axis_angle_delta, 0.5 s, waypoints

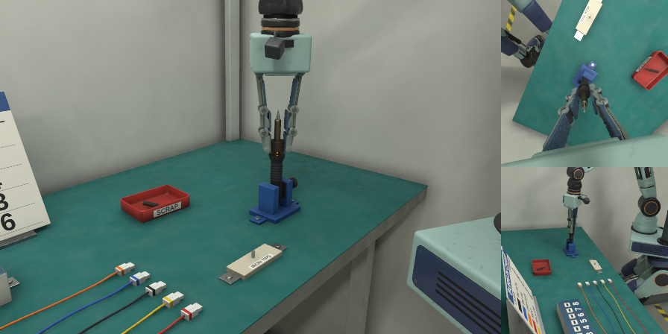R 407 217 143, 1 -1 -100, 24 97 -1, 23. Camera -281 518 361, 88 -32 -34, -34 -94 1

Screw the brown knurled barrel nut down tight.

position: -0.3 0.1 0.0; rotation: 0.01 -0.01 -1.00 63.4; gripper: 0.0
